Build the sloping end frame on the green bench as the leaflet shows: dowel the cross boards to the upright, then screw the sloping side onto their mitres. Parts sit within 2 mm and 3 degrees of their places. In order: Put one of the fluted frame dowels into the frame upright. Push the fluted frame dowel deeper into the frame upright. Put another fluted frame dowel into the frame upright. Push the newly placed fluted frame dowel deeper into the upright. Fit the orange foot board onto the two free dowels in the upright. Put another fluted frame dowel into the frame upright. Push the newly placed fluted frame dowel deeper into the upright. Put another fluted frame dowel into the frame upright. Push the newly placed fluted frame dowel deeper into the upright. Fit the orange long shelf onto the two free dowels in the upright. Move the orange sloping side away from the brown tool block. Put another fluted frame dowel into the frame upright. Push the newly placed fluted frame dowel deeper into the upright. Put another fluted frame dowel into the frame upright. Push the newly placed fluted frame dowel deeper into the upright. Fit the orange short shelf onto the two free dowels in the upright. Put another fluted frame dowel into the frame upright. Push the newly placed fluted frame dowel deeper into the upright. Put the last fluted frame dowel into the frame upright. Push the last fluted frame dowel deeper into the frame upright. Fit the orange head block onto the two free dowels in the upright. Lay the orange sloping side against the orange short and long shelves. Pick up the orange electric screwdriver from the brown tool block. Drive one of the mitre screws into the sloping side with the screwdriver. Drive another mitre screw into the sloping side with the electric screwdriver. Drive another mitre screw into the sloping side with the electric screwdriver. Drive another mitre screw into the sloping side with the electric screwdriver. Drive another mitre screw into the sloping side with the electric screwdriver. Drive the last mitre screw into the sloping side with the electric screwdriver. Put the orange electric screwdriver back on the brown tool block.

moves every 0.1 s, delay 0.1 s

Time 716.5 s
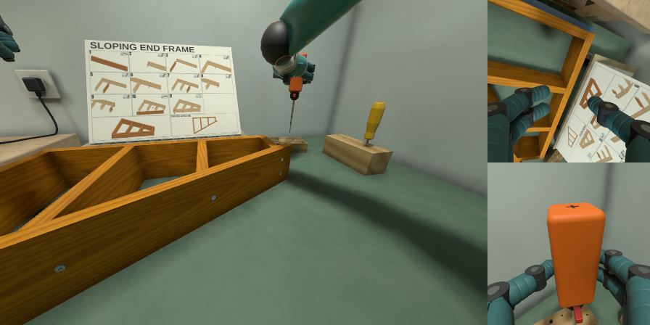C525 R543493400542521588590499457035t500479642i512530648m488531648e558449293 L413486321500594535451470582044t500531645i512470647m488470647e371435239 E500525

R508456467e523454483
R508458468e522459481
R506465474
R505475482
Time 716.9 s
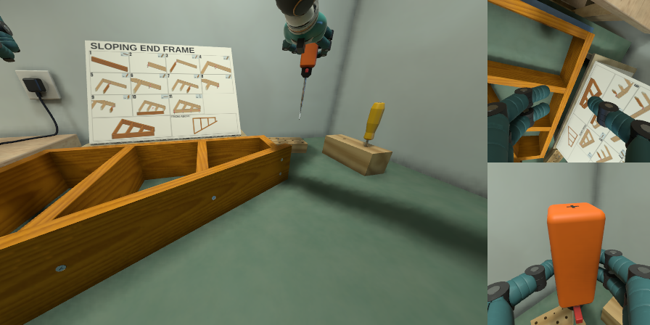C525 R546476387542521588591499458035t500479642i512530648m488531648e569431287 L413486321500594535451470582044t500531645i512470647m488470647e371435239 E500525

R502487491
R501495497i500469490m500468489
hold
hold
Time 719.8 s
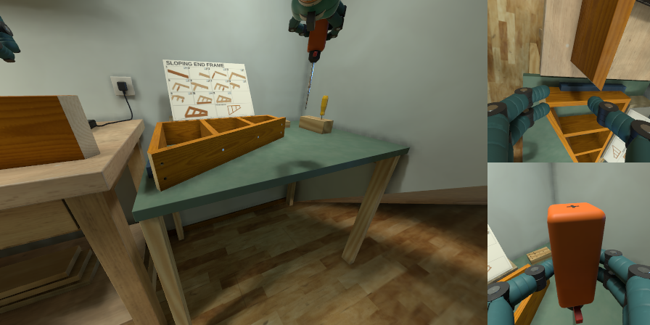C525 R547469382542521588590499457035t500479642i512530648m488531648e573425285 L413486321500594535451470581044t500531645i512470647m488470647e372435240 E500525

hold
hold
hold
hold
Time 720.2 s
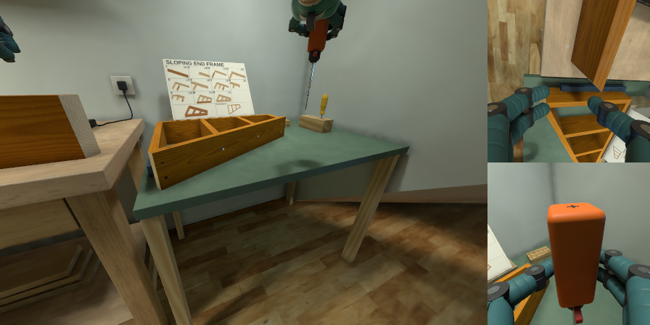C525 R547469382542522588590499457035t500479642i512530648m488531648e572425283 L413486321500594535451470582044t500531645i512470647m488470647e371435239 E500525

hold
hold
hold
R497505491500502504500
R494511480500505508500
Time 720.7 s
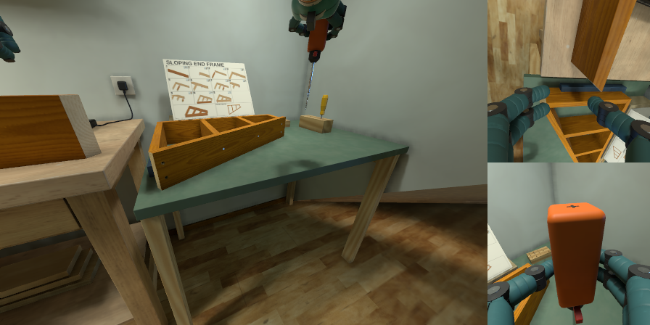C525 R547469382542521588590499457035t500479642i512530648m488531648e572425283 L413486321500594535451470582044t500531645i512470647m488470647e371435239 E500525

R490518468499508513500
R487524461499510517500
R486527457499511518500
R486527456499512518500e498503502
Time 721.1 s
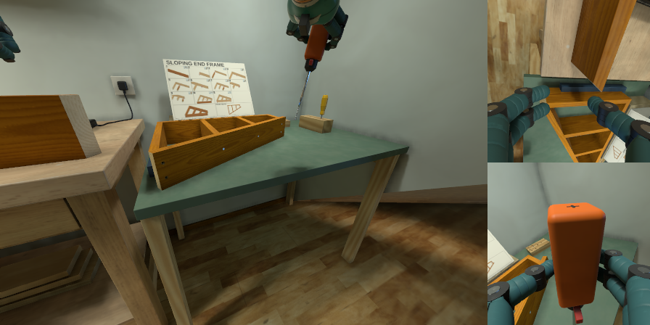C525 R544477370546530583584514448035t500479642i512530648m488531648e572426284 L413486321500594535451470582044t500531645i512470647m488470647e371435239 E500525

R487526456499512519500e497503502
R487527457499511519500
R487527457499511519500
R487527457499512519500
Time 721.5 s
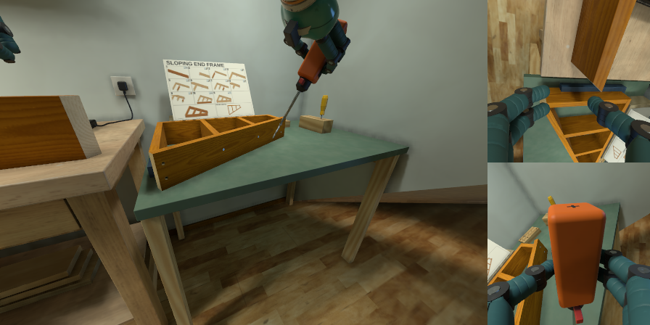C525 R538489351549544575568535435035t500479642i512531648m488531648e572428285 L413487321500594535451470582044t500531645i512470647m488470647e371435239 E500525

R486526457499512519500
R486527457498512519500e499512506
R484526461498513519500e496511506
R482524465499514520500e495512506
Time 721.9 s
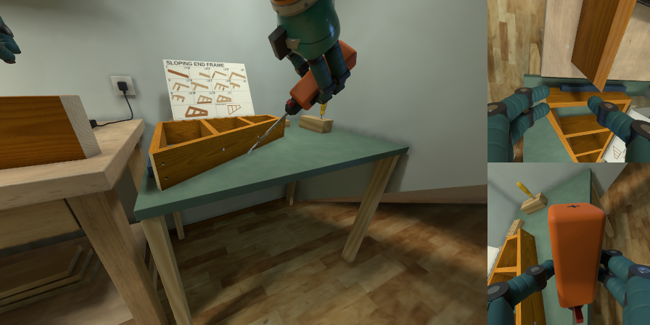C525 R532500332546559566543550425035t500479642i512531648m488531648e572433287 L413487321500594535451470582044t500531645i512470647m488470647e371435239 E500525

R478521470499514522500
R476522473498515523500
R475522475498516523500
R474521477499516523500
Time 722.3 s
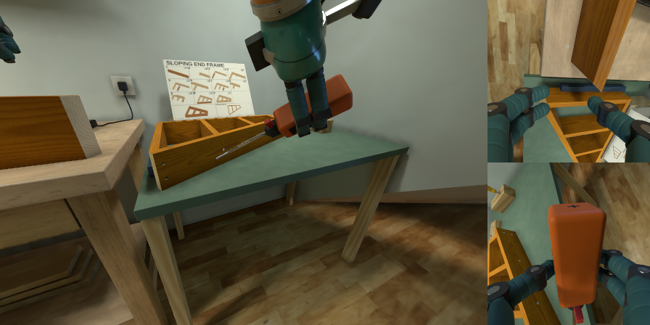C525 R523511319538574556509557418035t500479641i512531648m488531648e570439290 L413487321500594535451470582044t500531645i512470647m488470647e371435239 E500525

R475520477499516523500
R475521476499516522500
R475526476499515521500
R476531478499513519500e494526506
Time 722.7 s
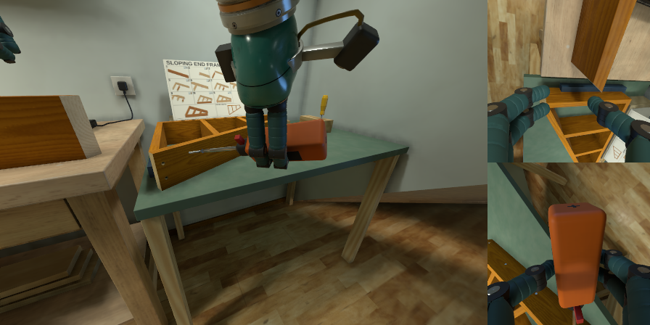C525 R512521308524585547471552420035t500479641i512531648m488531648e568448293 L413487321500594535451470582044t500531645i512470647m488470647e371435239 E500525

R477533481499511516500e491527505
R478532487499509513500e489528504
R479526497500505508500e488523502
R481521506500502504500e487517501
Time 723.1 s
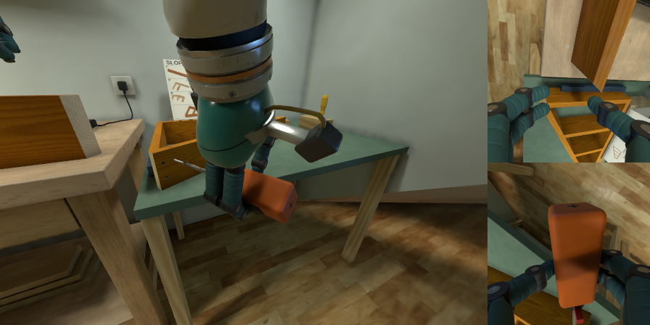C525 R501534300510590543446541427035t500479641i512531648m488531648e564460295 L413486321500594535451470582044t500531645i512470647m488470647e371435239 E500525

R485513510e489510501
R490509508e492507501
R495503504e496503500
R498499501e499500500
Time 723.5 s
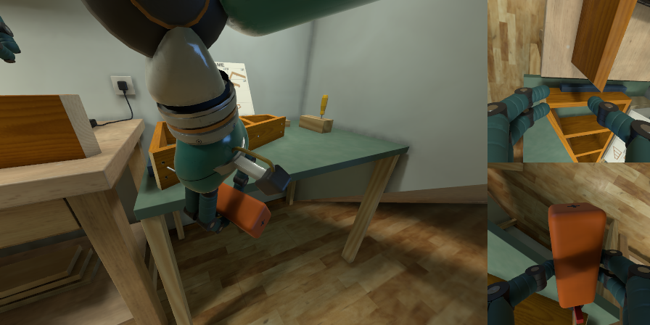C525 R495542303508590543443539428035t500479641i512531648m488531648e559466295 L413486321500594534451470582044t500531645i512470647m488470647e371435239 E500525

Rt500532482i500468489m500467488e501499500
hold
hold
hold
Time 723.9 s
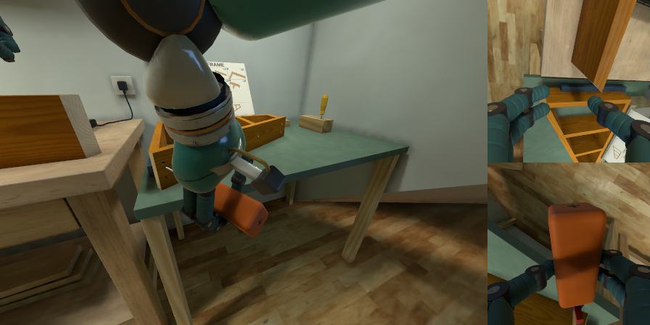C525 R494542303508590543443539428035t500479642i512531648m488531648e559466295 L413486321500594535451470582044t500531645i512470647m488470647e371435239 E500525

R498498504
R496496508499501500500
R494496509
R494498506
